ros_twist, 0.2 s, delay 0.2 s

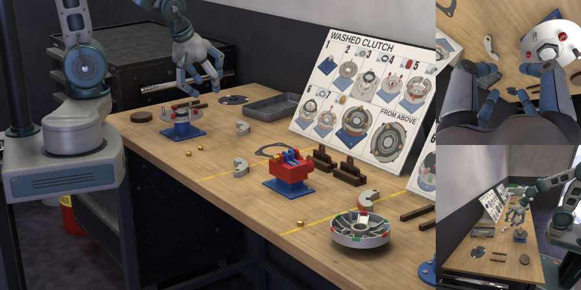R 443 215 141, 38 21 -90, -34 94 8, 65, tips 0 -42 157, 42 0 157, 0 42 157, -42 0 157. Base. Camera 26 -1599 654, 22 91 -35, 97 -25 -5

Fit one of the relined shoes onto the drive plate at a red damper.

twist: {linear: {x: 0.158, y: -0.088, z: -0.076}, angular: {x: 0.01, y: 0.92, z: -1.21}}
gripper: {position: 0.065}
thumb: {thumb_x: 0.000, thumb_y: 0.000, thumb_z: 0.000}
index: {index_x: 0.000, index_y: 0.000, index_z: 0.000}
middle: {middle_x: 0.000, middle_y: 0.000, middle_z: 0.000}
ring: {ring_x: 0.000, ring_y: 0.000, ring_z: 0.000}
cmd_vel: {linear: {x: 0.000, y: 0.000}, angular: {z: 0.00}}
